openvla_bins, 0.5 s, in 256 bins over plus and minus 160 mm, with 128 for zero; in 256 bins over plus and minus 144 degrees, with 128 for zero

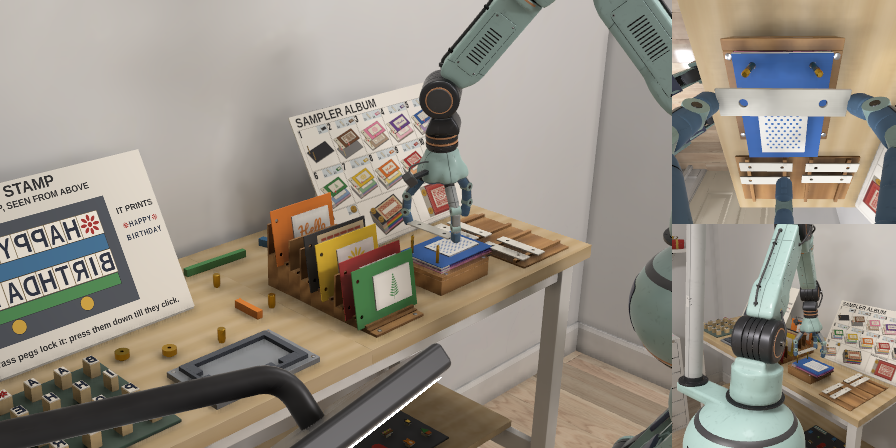R 204 -7 1904, 6 90 43, -23 -41 88, 115, tips 0 -68 147, 58 34 147, -53 31 147. Base. Camera 821, 1 -93 -38

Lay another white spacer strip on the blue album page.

126 130 125 128 128 128 201 128 127 128 130 129 127 127 129 128 128 128 128
